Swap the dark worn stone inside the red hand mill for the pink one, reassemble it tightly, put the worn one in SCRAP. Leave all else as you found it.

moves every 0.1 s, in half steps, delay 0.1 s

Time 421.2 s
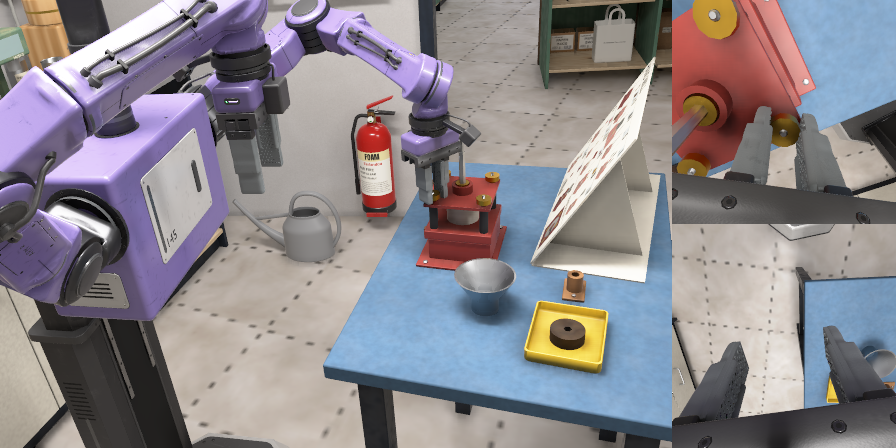C530 R469585441500600500522500597066e414553382 L531641521501600500415500447024e482573588

L496498502500372500500e489464482
L500500500500364500500
L500500500500362500500
L500500500500362500500
L500500500500362500500e485456471
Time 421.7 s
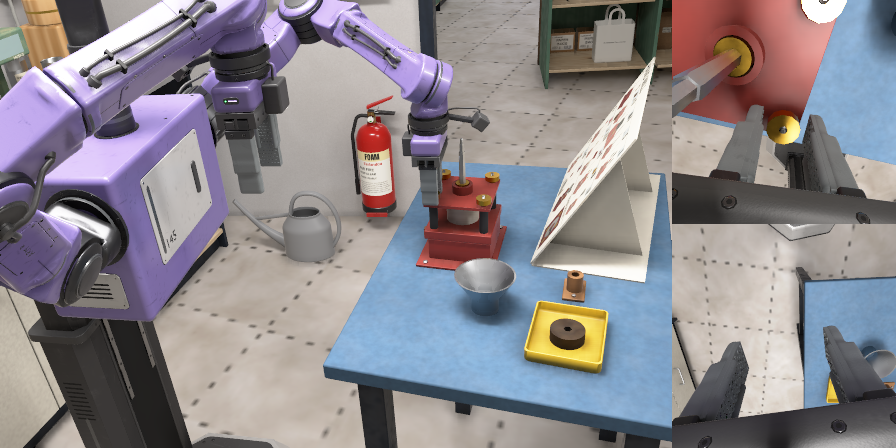C530 R469585441500600500522500598066e414553382 L530641521500600500482500402036e480566585

L498500499500364500500
L500498500500364500500
L500498500500364500500
L500498500500362500500e480458456
L500500500500362500500
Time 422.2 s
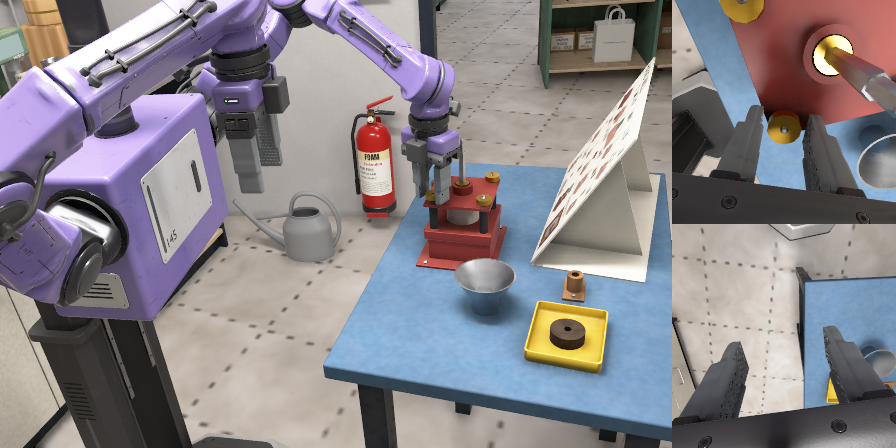C530 R469585441500600500522500597066e414553382 L530641521500600500575500434036e476556577

L500500500500364500500
L500500500500364500500
L500500500500364500500
L498500499500364500500e477468441
L499500502500364500500
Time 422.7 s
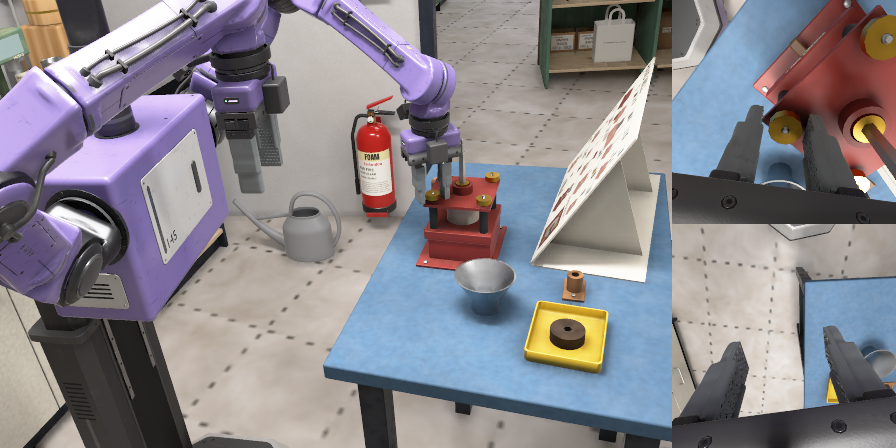C530 R469585441500600500522500597066e414553382 L530641521500600500595500531036e471547565

L500500500500364500500
L500500500500362500500
L500498500500362500500
L500498500500364500500
L500500500500364500500
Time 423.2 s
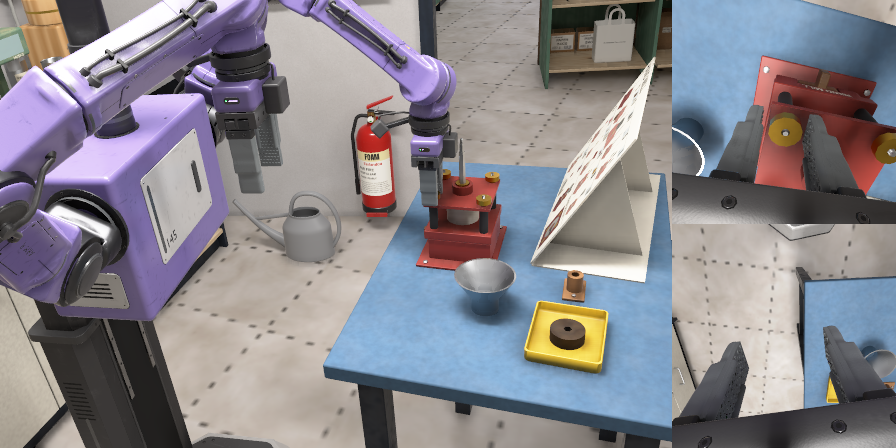C530 R469585441500600500522500597066e414553382 L530641521500600500521500598036e466542551

L500500500500364500500
L500500500500364500500
L500500500500364500500
L500500500500372500500
L500500500500410500500
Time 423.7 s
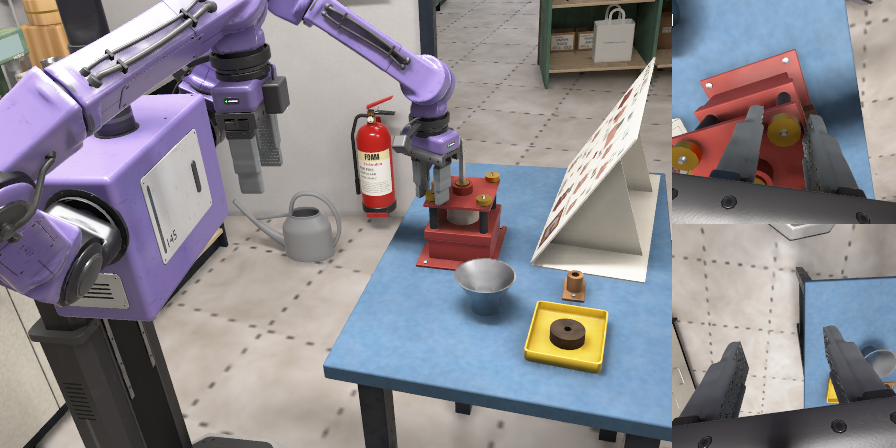C530 R469585441500600500522500597066e414553382 L530641521500600500427500568036e461541536

L500500500500454500500
hold
L499500502500498500500
hold
L498500499500508500464
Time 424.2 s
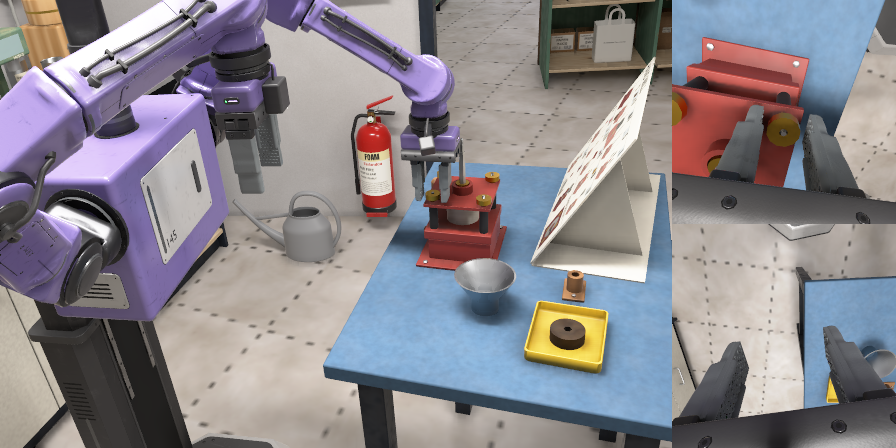C530 R469585441500600500522500597066e414553382 L530641521500600500406500534036e460542531

L500500500500546500500
L500500500500590500500
L499500502500624500500e520492565
L499500502499634502500
L500500500499636502500
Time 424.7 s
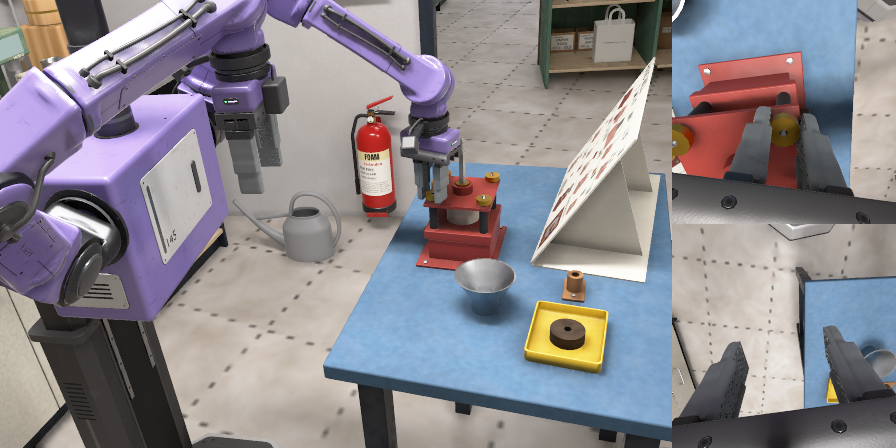C530 R469585441500600500522500597066e414553382 L530641521500600500428500570025e461541536

L500500500499636502500
L500500500500638500500
L501500498499638502500
L501500498499638502500
L500500497499636502500
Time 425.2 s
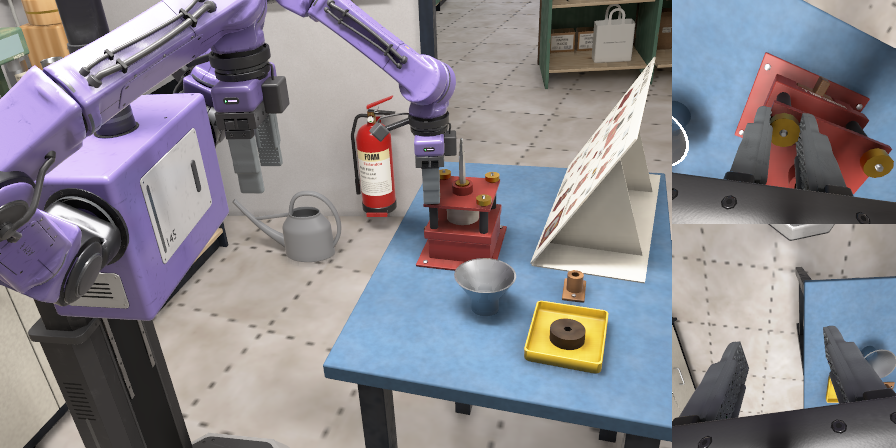C530 R469585441500600500522500598066e414553382 L530641521500600501524500597024e466542551

L500500497497636500500
L500500497499636502500
L501500496499638502500e526536571
L500500494499638502500
L498500496499636502500
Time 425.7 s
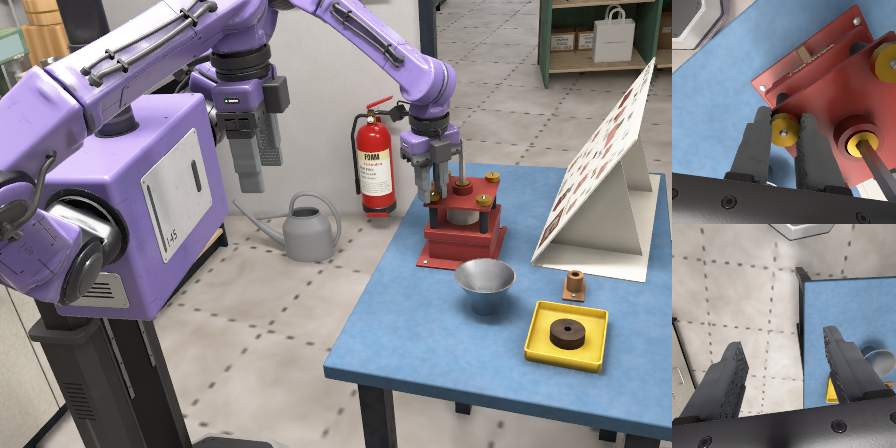C530 R469585441500600500522500598066e414553382 L530641521500600501596500530024e471547565

L498500496499636502500
L497500495499636502500
L497500495499638502500e523550549
L497500495499638502500
L495500496500638503500
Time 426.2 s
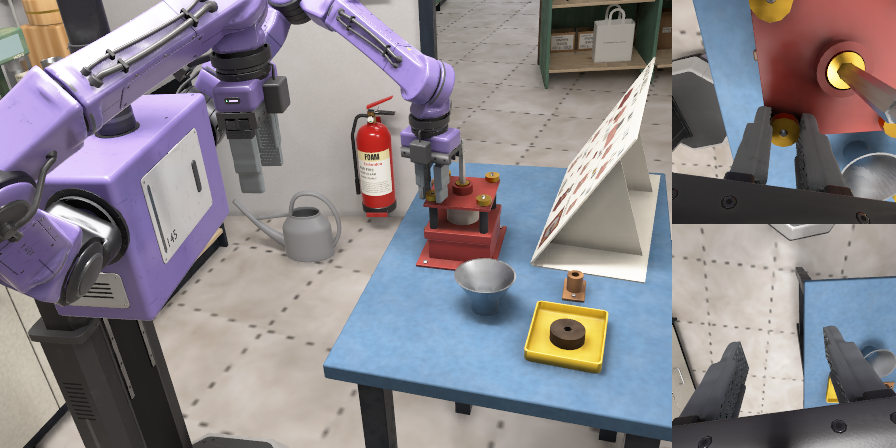C530 R469585441500600500522500597066e414553382 L531641521501600501574500433024e476556577

L495500496500636503500
L495500496500636503500e518548531
L494500498500636503500
L496500499500638503500
L496498499502638501500
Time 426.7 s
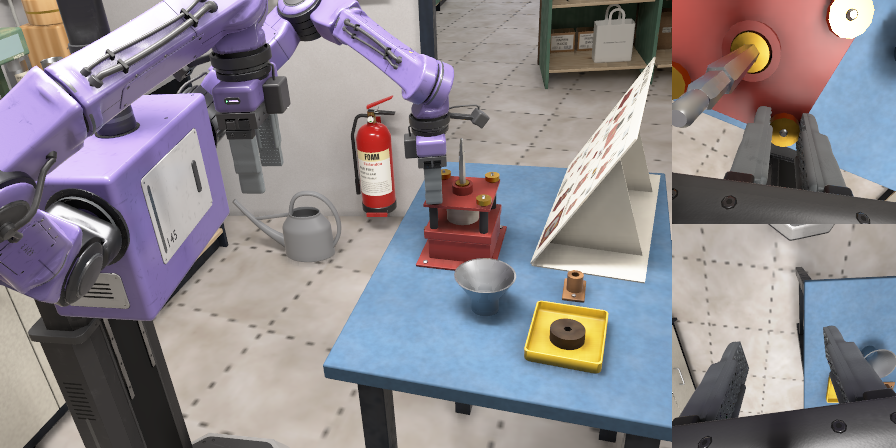C530 R469585441500600500522500597066e414553382 L531641521501600500481500402024e480566585

L496498499502630501500
L497498500500592500500e508530512
hold
hold
L497498500500502500500
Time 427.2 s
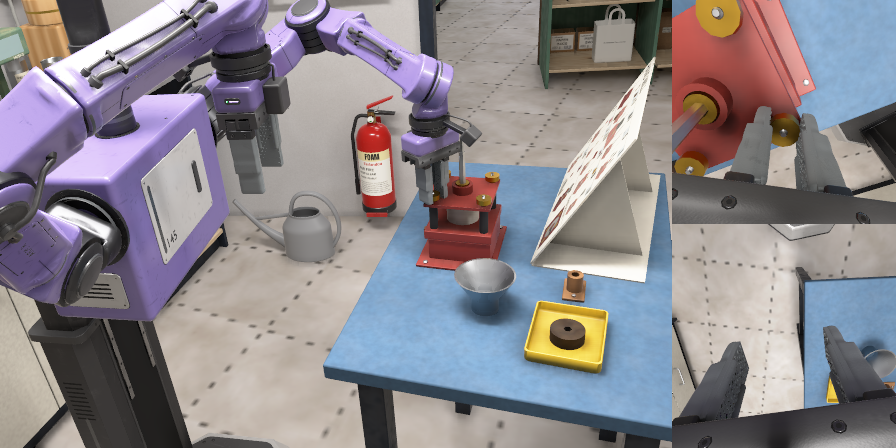C530 R469585441500600500522500597066e414553382 L531641521501600500416500446024e482574588

hold
L497498500500492500512
L497498500500454500500
L496498502500410500500
L497500500500376500500
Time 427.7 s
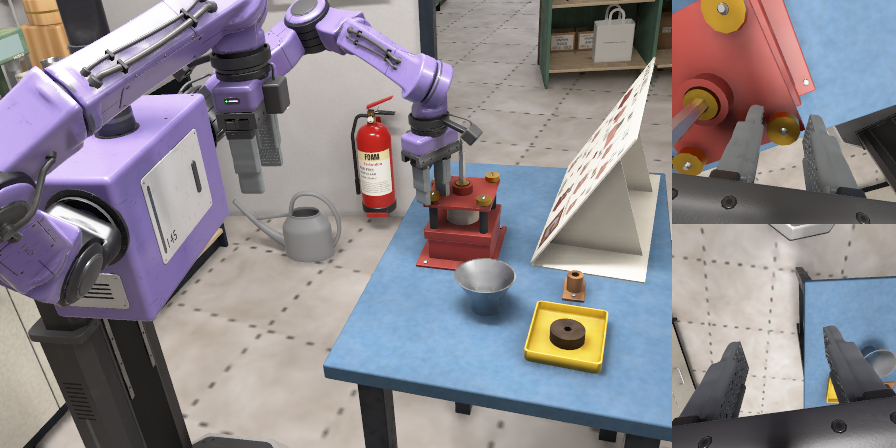C530 R469585441500600500522500598066e414553382 L530641521501600500423500436036e482573588

L500500500500364500500e490462481
L500500500499362502500
L500500500499362502500
L500500500500364500500
L500500500500364500500
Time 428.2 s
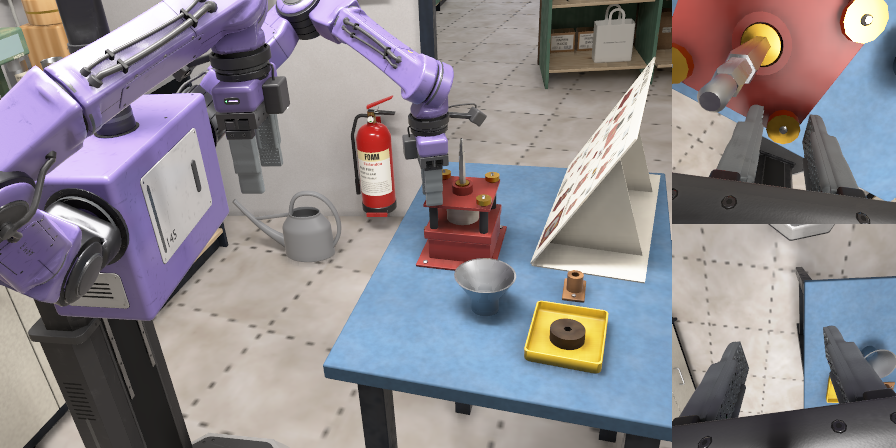C530 R469585441500600500522500598066e414553382 L530641521500600500513500401036e479565584

L500498500500364500500e483456464
L500500500500362500500
L500500500502362501500
L499500502502362501500
L500498500500364500500e478460449
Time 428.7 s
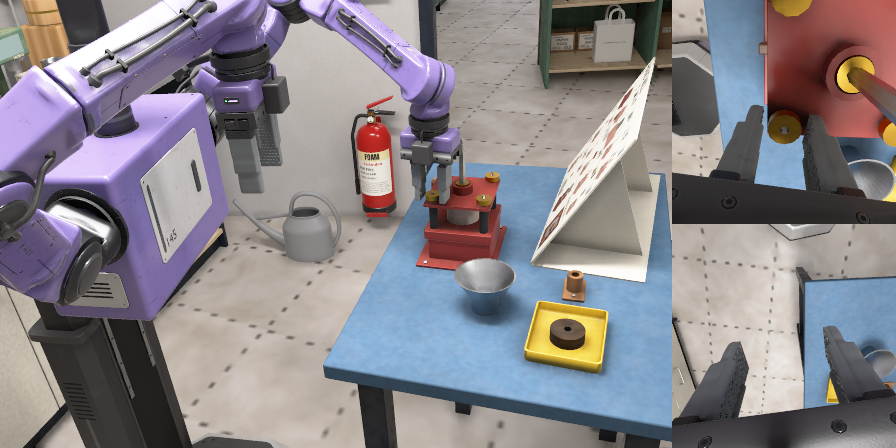C530 R469585441500600500522500597066e414553382 L530641521500600500592500461036e475554575

L500498500500364500500
L500500500500364500500
L500500500500364500500
L500500500500364500500
L500500500500364500500e476476439
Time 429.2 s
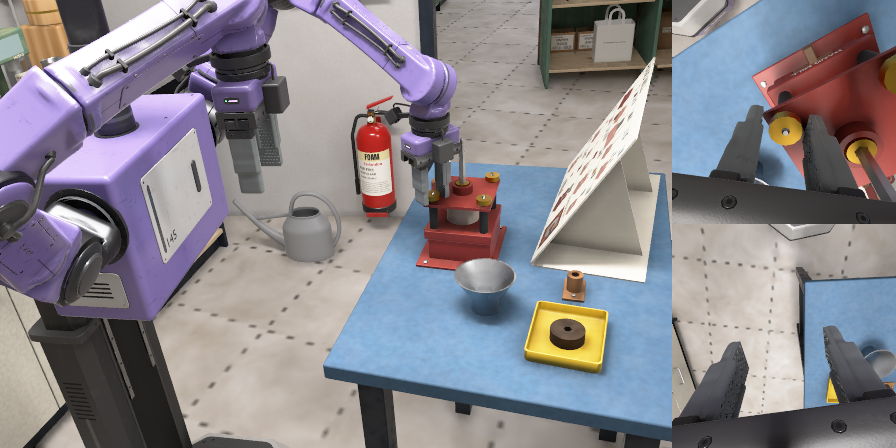C530 R469585441500600500522500597066e414553382 L530641521500600500581500559036e470546563

L498500499500364500500
L500500500500364500500
L500500500500362500500
L500500500500362500500
L500498500500364500500
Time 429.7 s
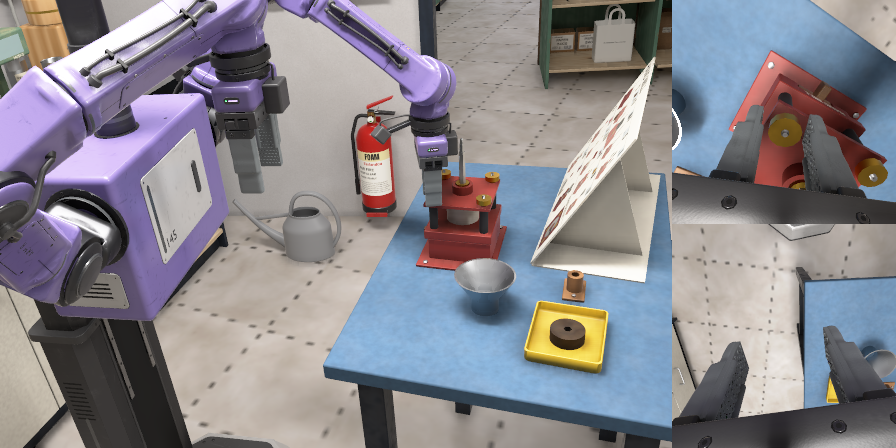C530 R469585441500600500522500597066e414553382 L530641521500600500490500600036e465542548

L500500500500364500500
L499500502500364500500
L499500502500372500500
L500500500500410500500
L500500500500454500500
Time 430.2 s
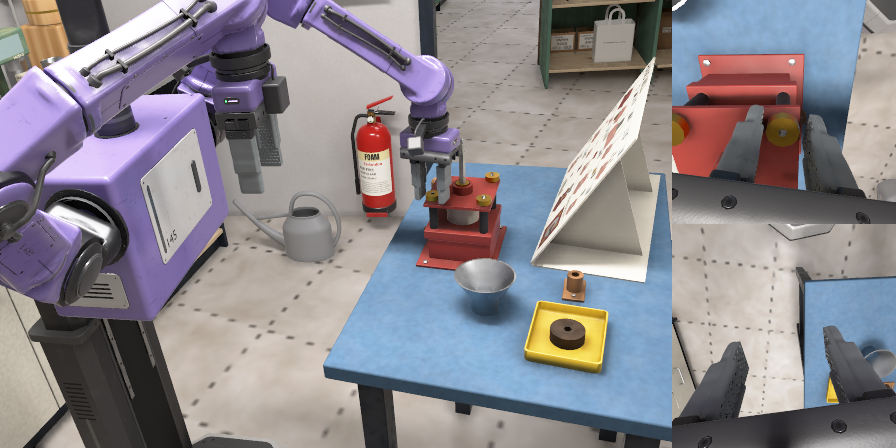C530 R469585441500600500522500597066e414553382 L530641521500600500411500545036e460541534

hold
L500500500500498500500
hold
hold
L498500499500546500464
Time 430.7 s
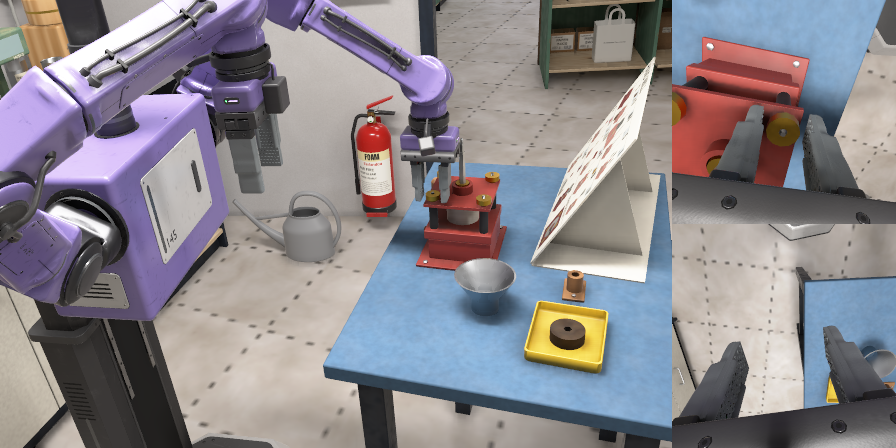C530 R469585441500600500522500597066e414553382 L530641521500600500406500534036e460542531

L500500500500592500500
L499500502500628500500
L500500503500636500500
L502500501500638500500e525500575
L502500501499638502500
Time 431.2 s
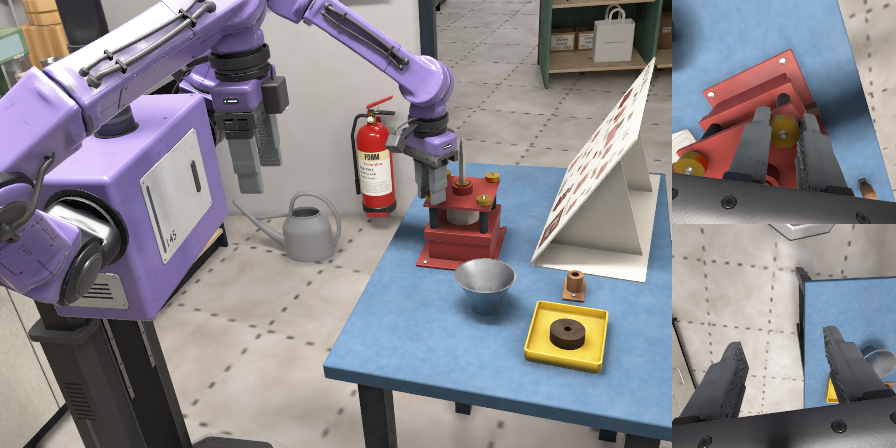C530 R469585441500600500522500597066e414553382 L530641521500600500453500588025e462541539

L503500500499636502500
L503500500499636502500
L503500497498636499500
L503500497498638499500
L503500497497638500500
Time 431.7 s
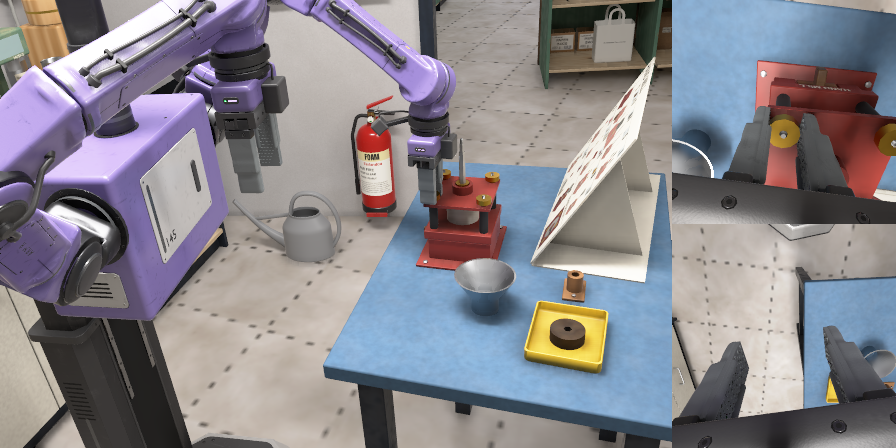C530 R469585441500600500522500598066e414553382 L530641521500600501552500586025e467543555

L501500496499638502500
L501500496499636502500e526538568
L500500494499636502500
L500500494499636502500
L498500493499638502500
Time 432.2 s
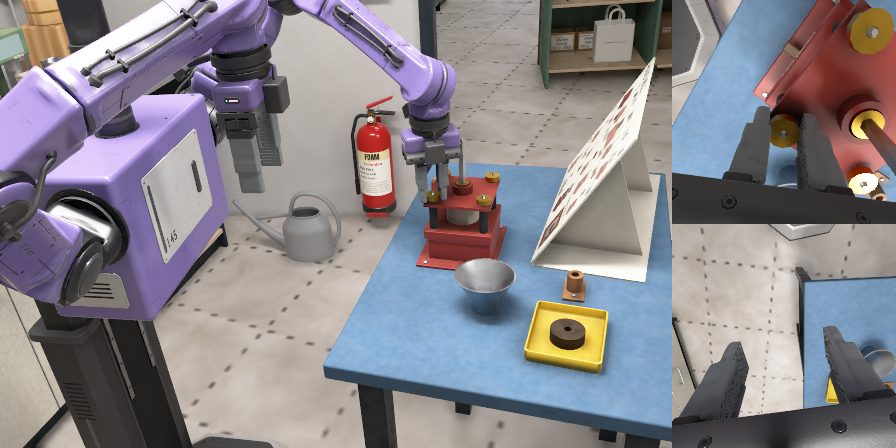C530 R469585441500600500522500598066e414553382 L531642522500600501600500499025e472549569

L498498493499638502500
L497498495499638502500e522548551
L497498495499636502500
L494498495499636502500
L494498495499636502500
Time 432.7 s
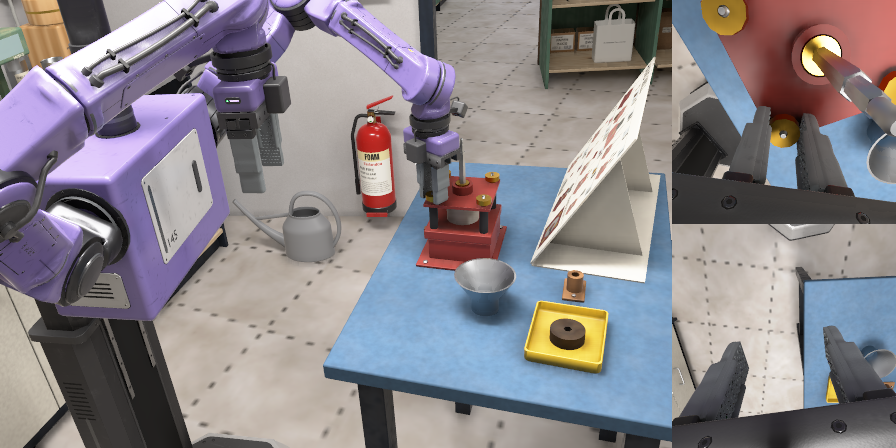C530 R470585441500600500522500597066e414553382 L531642521501600501551501414025e477559579

L495498496499638502500e516548533
L494498498499638502500
L494498498500638503500
L494498498500638503500
L494498500502630501500e513542519
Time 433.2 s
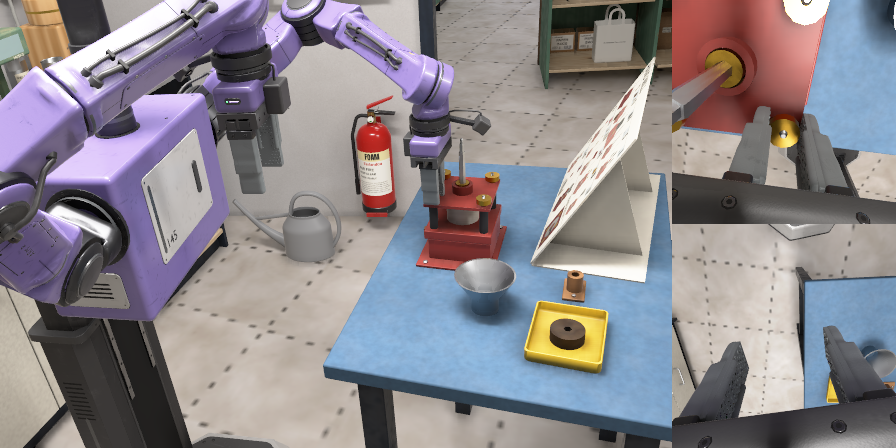C530 R469585441500600500522500597066e414553382 L531642521501600500452501412025e480568586

L494498500500592500500
L496498502
hold
hold
hold
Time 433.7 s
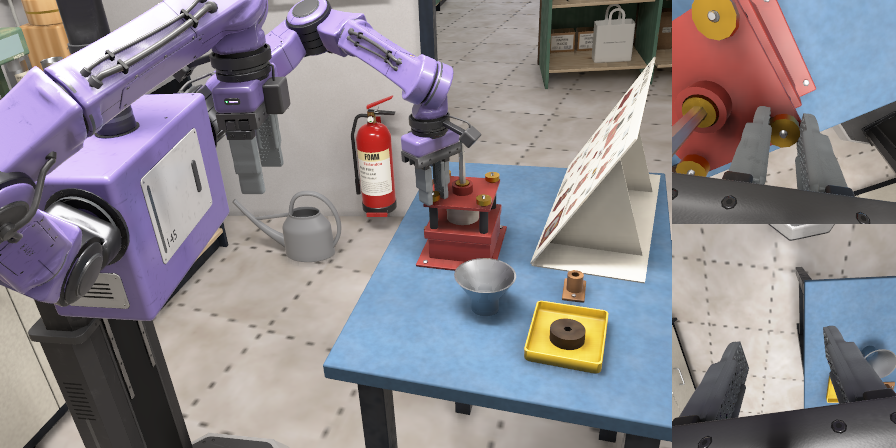C530 R469585440500600500522500597066e414553382 L531642520501600500415501447025e482574589

L499498502500500500500
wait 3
L497498503502454501511
L497498503502408501500
L496498502500372503500
L497500500500362500500e489460480
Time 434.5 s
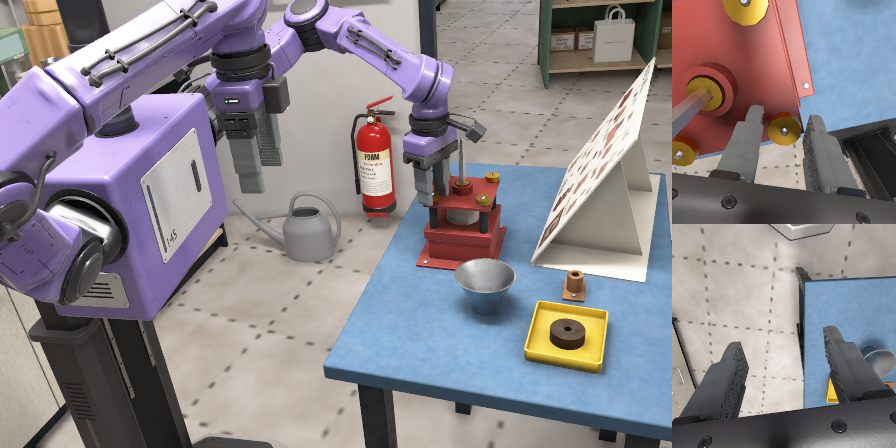C530 R469585441500600500522500598066e414553382 L531641521501600500436500423036e481572588

L498500499500362500500
L500500500500362500500
L500500500500364500500
L499500502500362500500e485456468
L497500500500364500500
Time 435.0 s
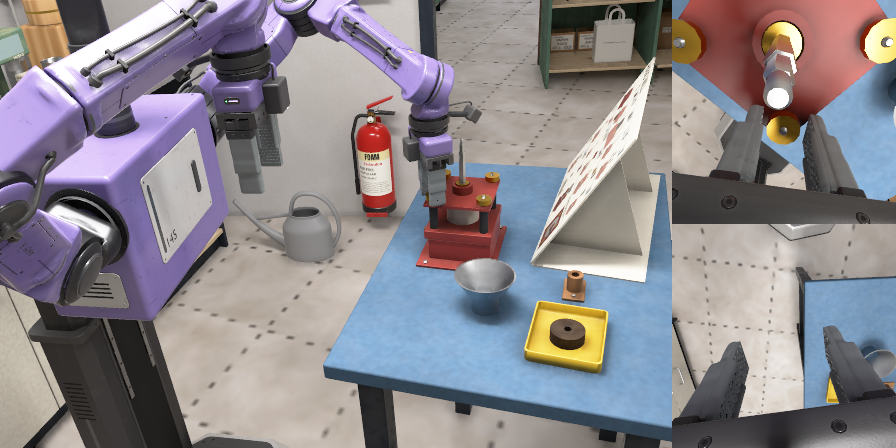C530 R469585441500600500522500598066e414553382 L530642521500600500533500406036e479563582

L497500500500362500500
L500500500500364500500
L500498500500362500500e480458453
L500498500500364500500
L500498500500364500500
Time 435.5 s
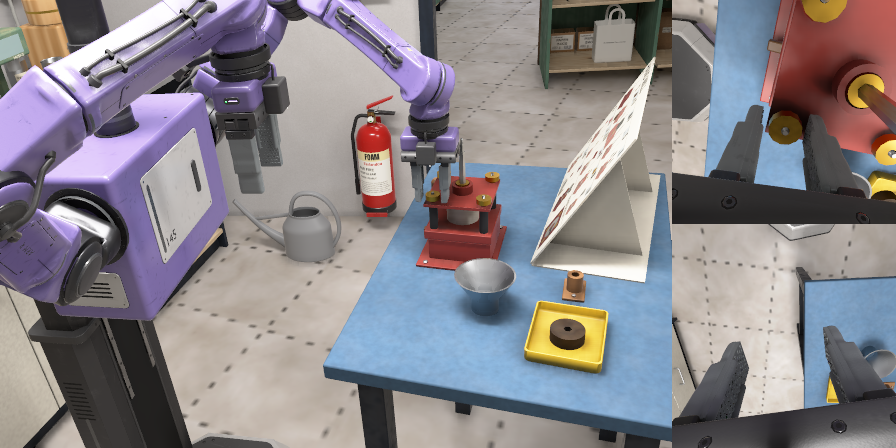C530 R469585441500600500522500597066e414553382 L530642521500600500596500470036e475553574

L500500500500364500500
L500500500500362500500
L500500500500362500500
L500500500500364500500e479476439
L500500500500364500500
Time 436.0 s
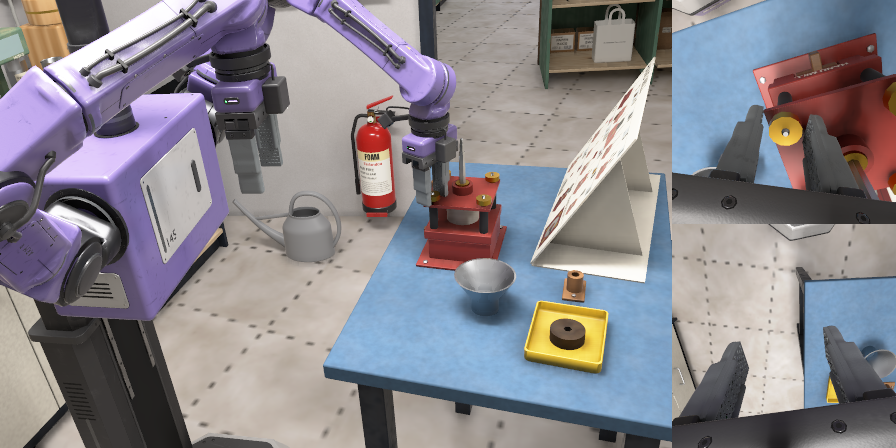C530 R469585441500600500522500597066e414553382 L530642521500600500567500575036e469545560

L500500500500364500500
L500500500500364500500
L498500499500364500500
L498500499500364500500
L500500500500364500500
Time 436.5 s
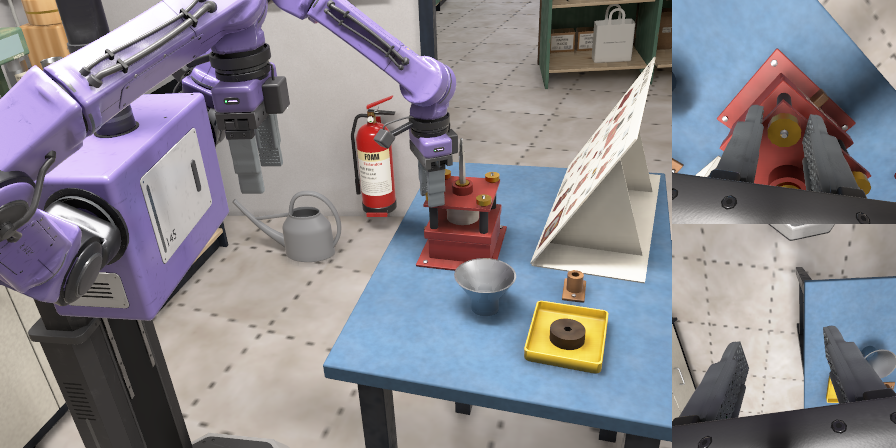C530 R469585441500600500522500597066e414553382 L530642521500600500470500596036e465541546

L502500501500364500500
L502500501500370500500
L500498500500408500500
hold
hold
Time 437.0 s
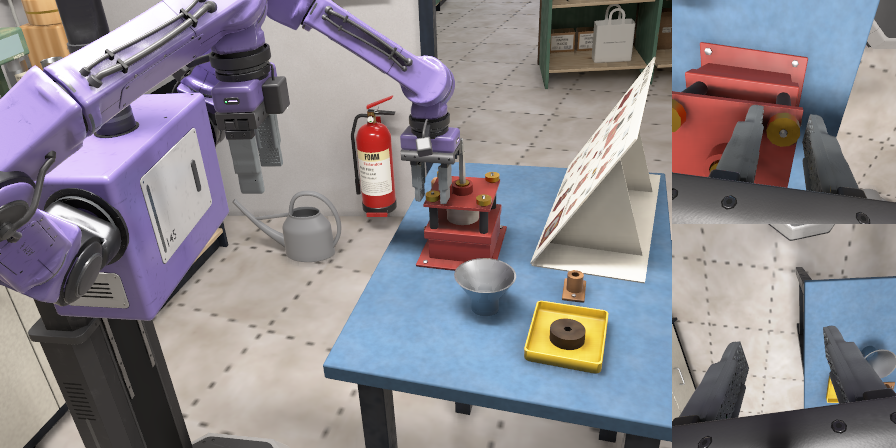C530 R469585441500600500522500597066e414553382 L530641521500600500407500536036e460542532

hold
hold
L500502500500542500464
L500500500500584500500
L499500502500616500500
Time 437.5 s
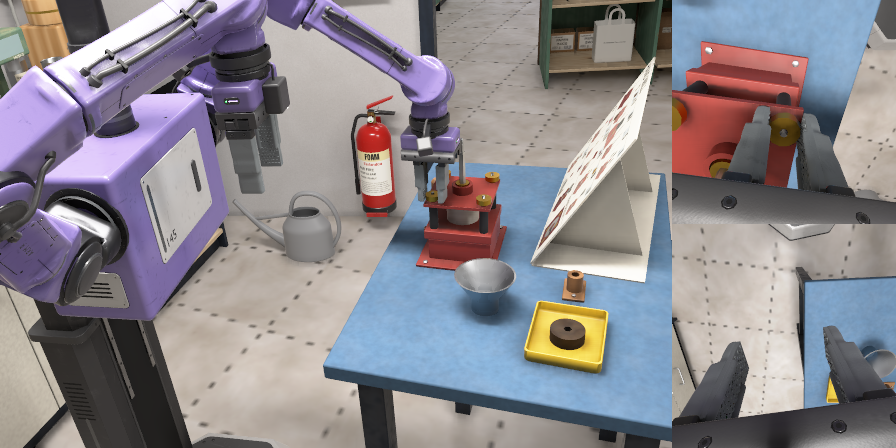C530 R469585441500600500522500597066e414553382 L530641521500600500411500545026e460542532

L499500502500624500500
L500500500500626500500
L500500500499626502500e522504569
L500500500499626502500
L500500500499624502500
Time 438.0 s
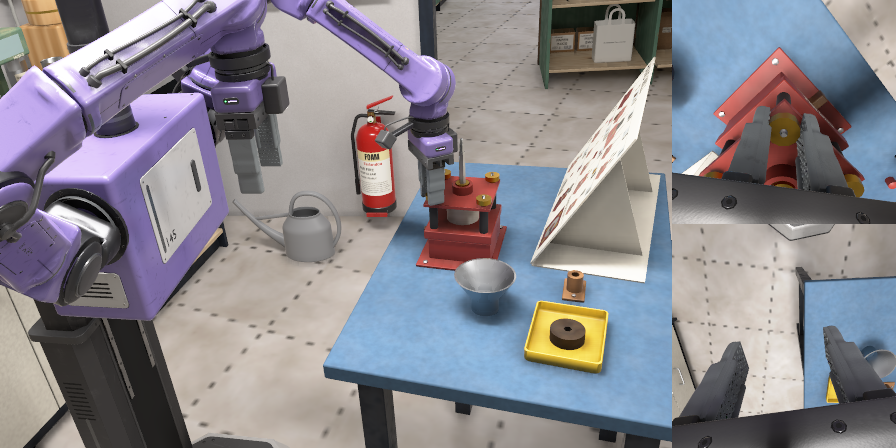C530 R469585441500600500522500598066e414553382 L530641521500600500483500599026e464541544

L498500499499624502500
L500500497499624502500
L500500497499624502500
L500500497499624502500e524526566
L500500497499626502500
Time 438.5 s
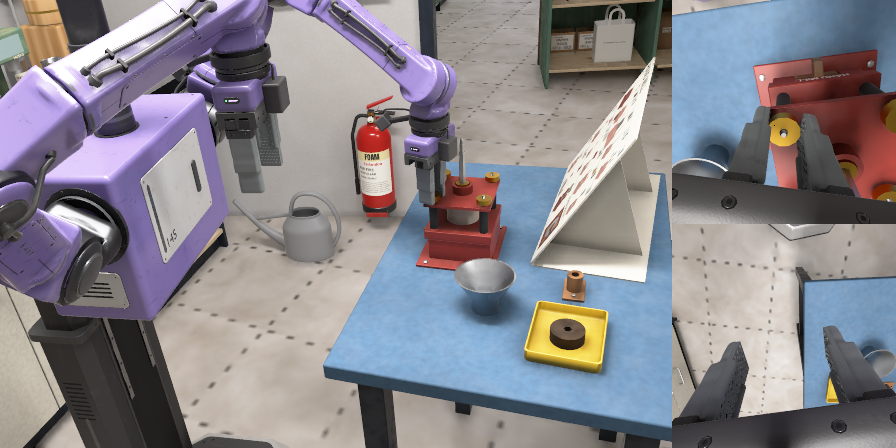C530 R469585441500600500522500598066e414553382 L530642521500600501569500572026e469544558

L500500497499626502500
L500500497499626502500
L498500496499620502500
L498500496499602502500
L498500496499582502500e515530537
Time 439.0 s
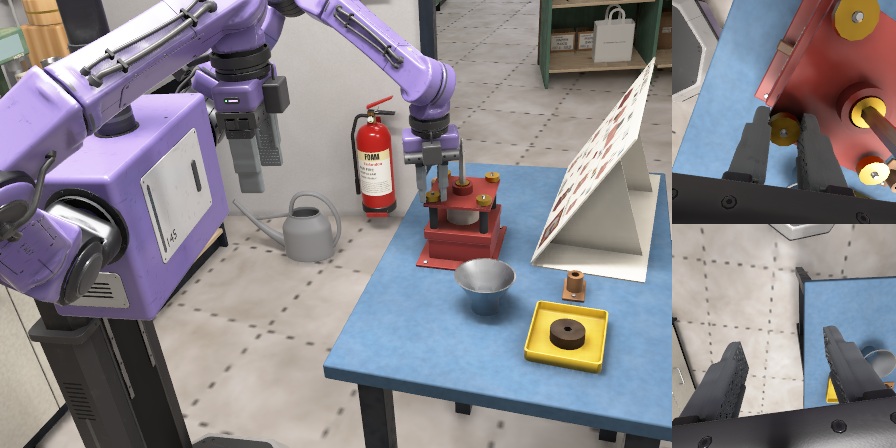C530 R469585441500600500522500598066e414553382 L531642521500600501599500487026e473550570

L497500497499566502500
L497500497499560502500
L497500497499560502500
L497500497499560502500
L497500497499560502500
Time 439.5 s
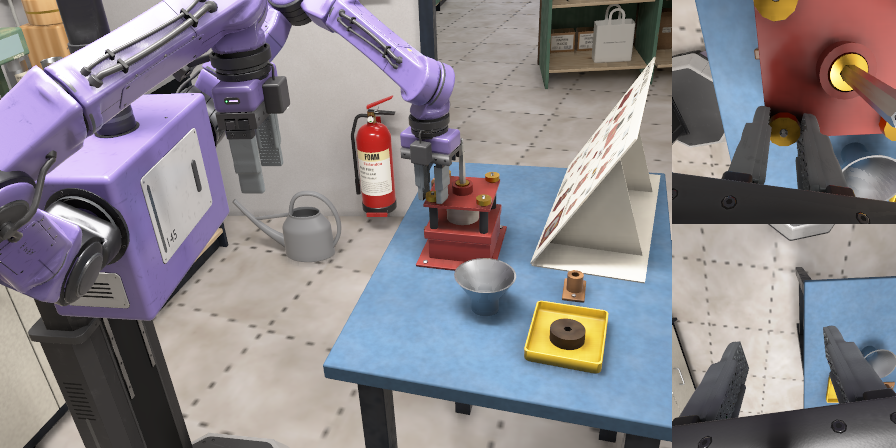C530 R469585441500600500522500597066e414553382 L531642521501600501580500440026e476556577

L497500497499558502500
L497500497499560502500
L497500497500560503500
L497500497500560503500e511526518
L497500497502558501500
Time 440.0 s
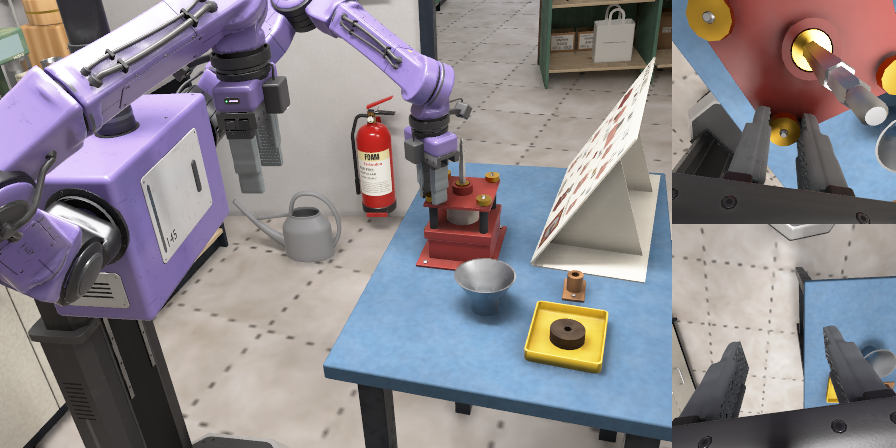C530 R469585441500600500522500597066e414553382 L531642521501600500546500411026e478560581

L497500497500546500500
L500500500500486500500
hold
hold
hold
